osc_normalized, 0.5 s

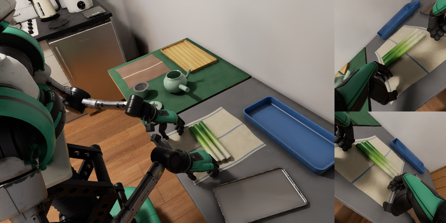R 418 -234 15, 1 -1 -100, 100 8 1, 38, tips 15 21 124, 21 74 125, 4 74 125, -12 72 121, -27 74 109. L 422 -27 15, 1 0 -100, -100 9 -1, 40, tips 15 -21 124, 21 -75 125, 4 -75 125, -12 -73 122, -28 -75 109. Base. Camera 234 -616 692, 23 71 -66, 88 -44 -17

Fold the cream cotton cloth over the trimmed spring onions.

[0.017, 0.002, -0.008, 0.000, 0.000, 0.000, 0.74, 0.006, 0.058, -0.011, 0.000, -0.050, -0.005, 0.001, -0.043, -0.001, 0.000, -0.031, 0.000, -0.001, -0.031, 0.000, 0.017, -0.002, -0.001, 0.000, 0.000, 0.000, 0.68, 0.001, -0.056, -0.011, 0.000, 0.040, -0.011, 0.000, 0.033, -0.005, 0.000, 0.025, 0.000, -0.001, 0.031, 0.000, 0.000, 0.000, 0.000]
